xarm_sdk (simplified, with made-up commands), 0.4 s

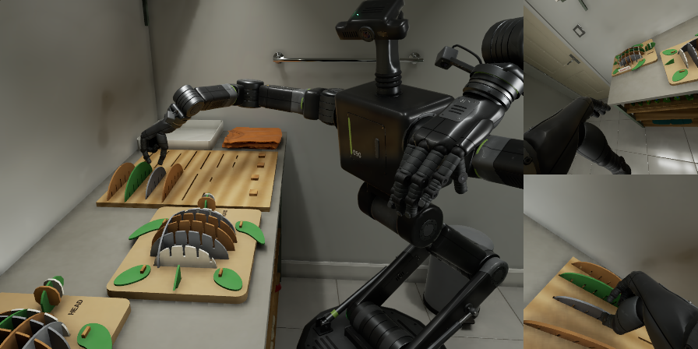R 588 -414 902, 7 -4 -100, 81 -58 8, 10, tips 15 29 125, 15 64 126, 7 43 74, -10 40 66, -21 39 59. L 377 471 1109, 0 0 -100, -100 0 0, 96, tips 15 12 123, 21 -106 124, 4 -106 125, -13 -107 122, -28 -104 102. Base. Camera 818 863 1362, -39 -84 -38, -90 43 -1
right.set_servo_cartesian([587.9, -414.2, 902.0, 175.3, -0.2, 54.5])
right.set_gripper_position(89)
right.move_thumb(14.6, 28.7, 124.8)
right.move_index(15.5, 64.3, 126.0)
right.move_middle(6.6, 43.3, 74.1)
right.move_ring(-10.1, 40.1, 65.9)
right.move_little(-21.2, 38.8, 59.3)
left.set_servo_cartesian([377.2, 470.9, 1109.5, 179.9, -0.1, -90.0])
left.set_gripper_position(850)
left.move_thumb(15.0, 12.0, 123.1)
left.move_index(21.1, -105.6, 124.2)
left.move_middle(4.0, -106.2, 125.3)
left.move_ring(-12.6, -106.9, 121.5)
left.move_little(-28.2, -104.4, 102.2)
base.move(0.0, 0.0, 0.0)

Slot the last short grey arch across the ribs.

right.set_servo_cartesian([587.1, -420.9, 890.7, 175.3, -0.1, 54.4])
right.set_gripper_position(93)
right.move_thumb(14.6, 29.0, 124.8)
right.move_index(15.4, 64.3, 126.0)
right.move_middle(6.6, 43.2, 74.1)
right.move_ring(-10.1, 40.1, 66.0)
right.move_little(-20.7, 38.9, 58.7)
left.set_servo_cartesian([377.7, 471.4, 1109.1, 180.0, -0.1, -90.0])
base.move(0.1, 0.1, 0.0)
